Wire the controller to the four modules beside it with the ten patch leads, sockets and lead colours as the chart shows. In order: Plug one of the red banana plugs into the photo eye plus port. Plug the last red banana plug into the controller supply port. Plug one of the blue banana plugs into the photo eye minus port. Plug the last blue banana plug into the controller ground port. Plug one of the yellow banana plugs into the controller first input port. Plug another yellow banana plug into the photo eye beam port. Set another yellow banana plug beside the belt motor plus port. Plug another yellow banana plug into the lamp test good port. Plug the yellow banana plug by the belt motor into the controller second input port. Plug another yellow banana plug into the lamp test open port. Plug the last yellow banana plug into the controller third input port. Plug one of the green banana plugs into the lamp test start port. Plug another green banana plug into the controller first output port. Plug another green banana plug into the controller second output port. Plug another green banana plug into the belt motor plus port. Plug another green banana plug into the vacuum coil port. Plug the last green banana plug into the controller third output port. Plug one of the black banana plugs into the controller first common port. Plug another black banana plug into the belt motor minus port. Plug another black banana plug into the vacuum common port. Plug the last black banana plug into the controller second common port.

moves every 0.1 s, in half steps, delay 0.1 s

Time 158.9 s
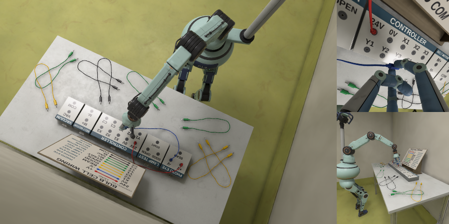C572 R483850338481598490413488547018t500528600i513504644m491503643e550755402

R497498509477518475500
R496500510478518476500
R497500511477520475500
R500500511477520475500
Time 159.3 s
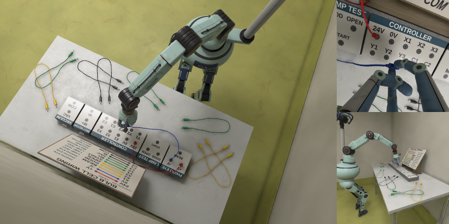C572 R483850340497597476420512559018t500528600i513504644m491503643e545754407

R499498510477518475500
R499500510477518478500
R500502511477520478500
R499500510477520478500
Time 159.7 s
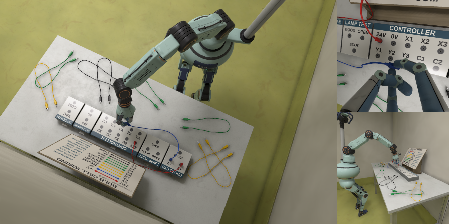C572 R483849342509590458434537565018t500528600i512504644m491503642e540753412

R499500510476520479500
R500500511476522479500
R500500511477524480500
R500500511477524480500
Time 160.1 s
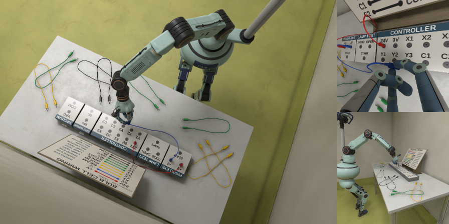C572 R483849344515578439455560566018t500528600i512504644m491503642e537752417

R502500510477524480500
R502502510477524480500
R503504506479524482500
R503506503479526482500
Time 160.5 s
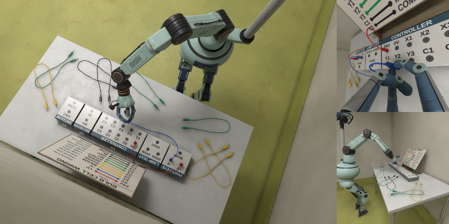C572 R483849345513566426474574562018t500528600i512504644m491503642e535752420

R503508497479526485500
R503510491480524486500
R503516477487514493500
R504520467494500500500
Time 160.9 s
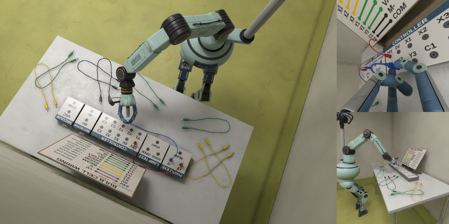C572 R483850344505553415493585553018t500528600i512504644m491503642e534753421

R501514476
R501506493
hold
hold
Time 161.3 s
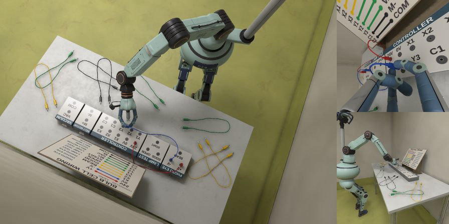C572 R483853339506552415492585551018t500528600i512504644m491503642e533756418

R497504477489502494500
R494508455477504489500
R492514448476504488500
R492514453477504489500
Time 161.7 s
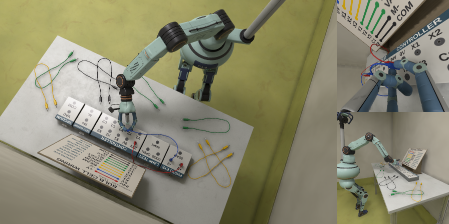C572 R483854333507543410497591542018t500528600i512504644m491503642e531761416

R494516466480504492500
R497518477484504493500
hold
R500504497
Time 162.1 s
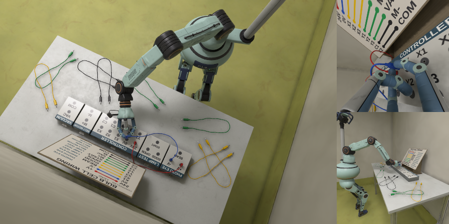C572 R482857326507530405504595531018t500528600i513504644m491503642e528772413

hold
hold
R501506501
R503514503
R501516501
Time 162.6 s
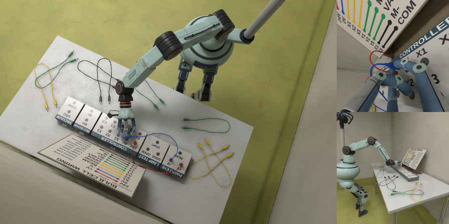C572 R482857326507530405504595530018t500528600i513504644m491503642e528773412

R500516500
R500516500
R500514500
R500510500
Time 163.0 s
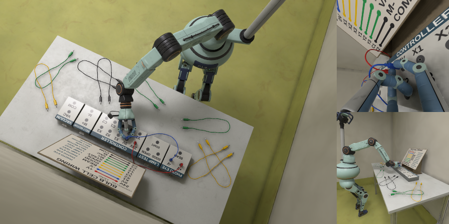C572 R482861326507530405504595530017t500528600i513502643m491502642e527776412

hold
hold
hold
R500504500501504493500
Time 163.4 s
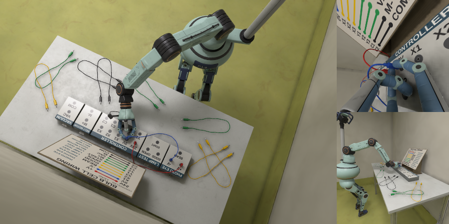C572 R482861326507530405504595530017t500528600i513501643m491501642e527776412

R499506499503506486500
R499508499
R499510499501500496500
R500508500
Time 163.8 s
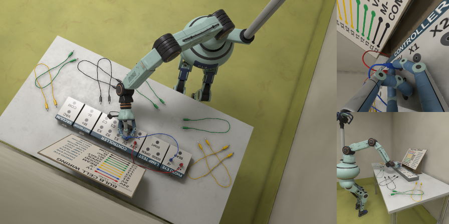C572 R482862326506530405510595531017t500528600i513501643m491501642e527777412

R500508500t500498497
Rt500498498
Rt500498499
Rt500500501i506504499m493504500
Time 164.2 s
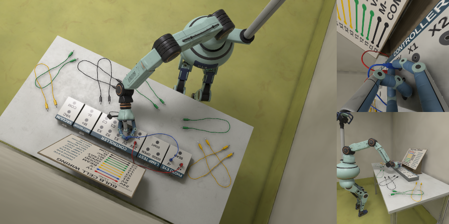C572 R482863326507531405511594531016t500526597i512500643m491501641e527777412

Rt500502503m494504499
Rt500502502i506504499m494504499
Rt500501499i505506499m493504500
Rt500499497i504507499m493504502
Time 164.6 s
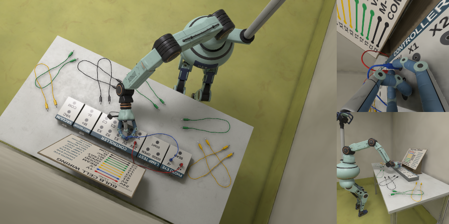C572 R482862326507531405511594531022t500527600i515500640m486504640e527777412

Rt500498498i504509500m495502502
Rt500500499i505512502m498501501
R499508501500500497500t500501501i507514505
Rt500501502i508516506
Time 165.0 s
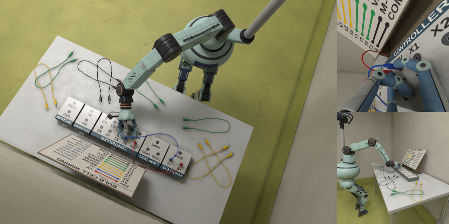C572 R482862326506531405510594532027t500526597i516502638m480507642e527776411

Rt500501502i509515505
Rt500501503i510514505
Rt500501503i510512504
Ri510510503
R497508503500500497500i508508501
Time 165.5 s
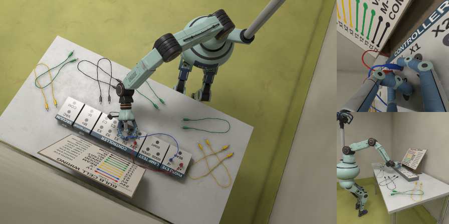C572 R482862326507532405509594532032t500528601i521506643m480507642e527776411

R496496501509498503500t500500501i506507500
R494482500516496510500i504507498
R496468499520492514500i501504498
R499466499521492515500i495498501m501501502
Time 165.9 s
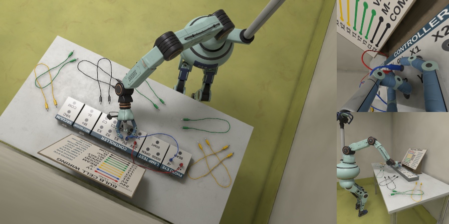C572 R481860326507540409504591540036t500528603i526512642m480507642e528773412

R497480500513496510500i494497502m503501502
Ri493498502m504501502
R499498499i493498501m503501502
Ri495499502m501501503
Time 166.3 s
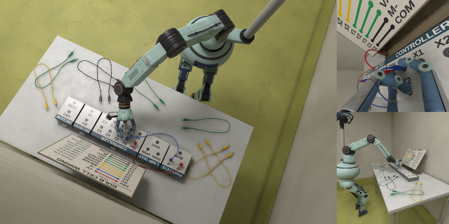C572 R481856326506547412497588547031t500528603i520510644m483509644e531767412

hold
Ri499500502
Ri493497501m507496500
Rm508496499
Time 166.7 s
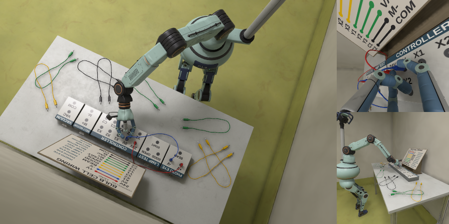C572 R481856326507547412497588547028t500528603i516509646m483509647e531767412

Ri492496499m509495498
Ri491495497m510495497
Rm510496497
Ri490495496m511496496
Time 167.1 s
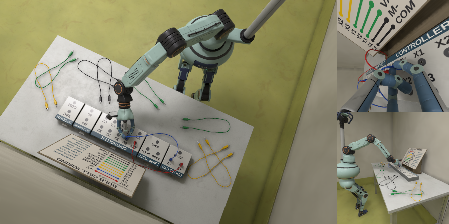C572 R481856326507547412497588547017t500528603i509505646m491504646e531767412

R500500500t500500499i489495495m513497494
Ri487495494m515497493
Ri485496492m516497492
Ri484497491m516498491
Ri484498491m517499491
hold
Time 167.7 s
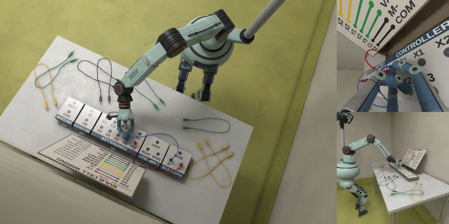C572 R481856326507547412497588547014t500528602i508503646m493503646e531766412

hold
R500510500
R500522497
R500528497501500501500t500500498i495500497m505500497
R501530499t500500499i492503497m508504496
R501534499i490507498m510507496
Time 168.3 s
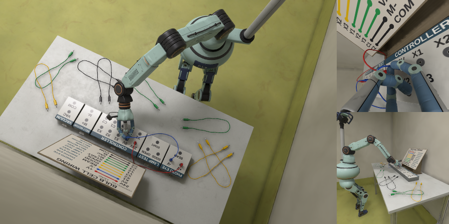C572 R481858326506547412496588547014t500528601i507497644m492497644e530768412

R501534499t500500501i491508500m510507497
R500530500t500500502i492508502m509507500
R501524501t500500501i493509502m509507501
hold
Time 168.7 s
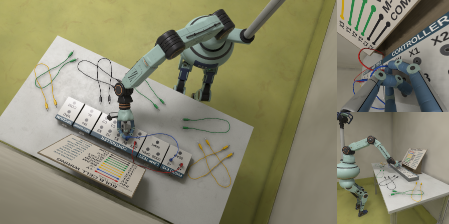C572 R481861326506547412496589546017t500528602i506493642m491493642e530770412

hold
hold
R501494496
R501472493
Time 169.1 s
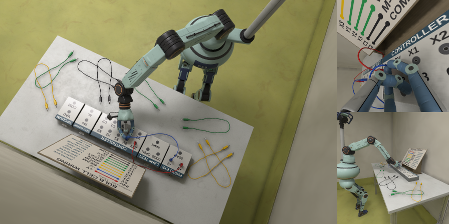C572 R481861327506546412496589546018t500528602i506492643m492491643e529770412

R501476493
R501490496i497506498m508505496
R500496497i498504498m509504496
Rm510502495
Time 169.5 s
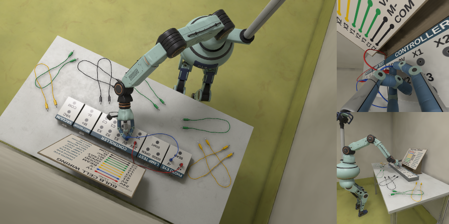C572 R481857326506548412497588547016t500528602i508507647m492506647e531767412

Ri505505500m499506499
Rt500499498i506504500m495505500
Rt500499497i506503499m494503499
Ri507503499m492501499
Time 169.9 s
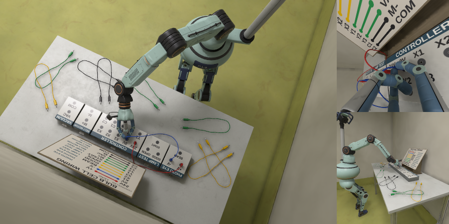C572 R481856326506548412497588547022t500528601i512510646m491509645e531767412

Ri508503500m492500499
Ri505502501m491501500
Rt500500501i503500501m493503502
Rm497503502
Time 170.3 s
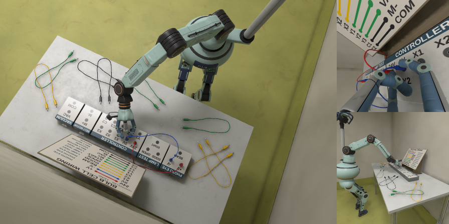C572 R481857326506548412497588548032t500527599i519513646m481509645e531767412

Rt500501502m500502502
Rt500501502m501500501
Rt500501502
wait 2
R499486527501504499500
R498470557503508497500
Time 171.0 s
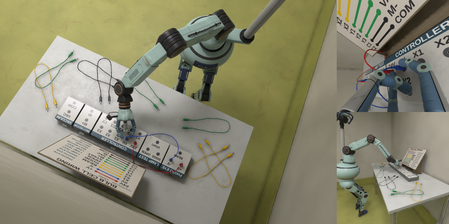C572 R481857326506548412497588548034t500529602i520512646m480511647e531767412

R504462568504502504500
R512466562506492511500
R530480532503480517500
R547494504503472520500
